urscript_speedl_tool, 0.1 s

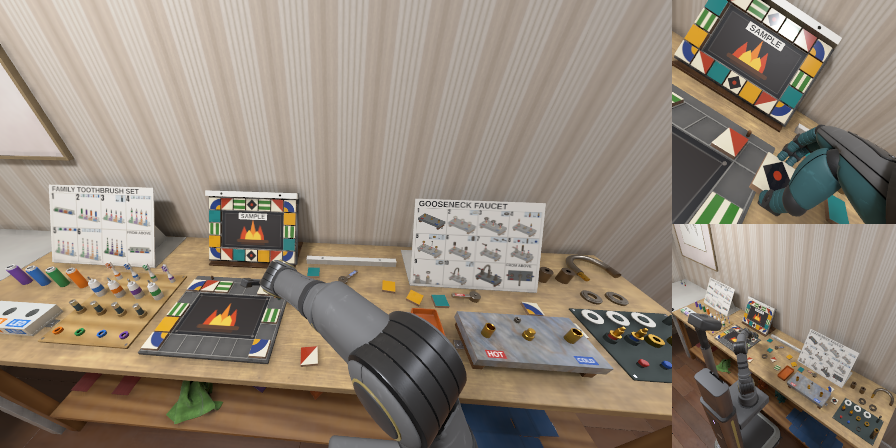R -157 532 446, -24 97 6, 18 -2 98, 39, tips 13 14 104, 18 65 105, 3 66 105. Base. Camera 615, 0 55 83, 100 0 0

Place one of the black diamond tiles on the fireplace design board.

speedl(in_tool([0.175, -0.167, 0.044, 0.00, 0.00, 0.00]), a=5)
rq_move(177)
set_thumb([0.000, 0.000, 0.000])
set_index([0.000, 0.000, 0.000])
set_middle([0.000, 0.000, 0.000])
set_base([0.000, 0.000, 0.00])
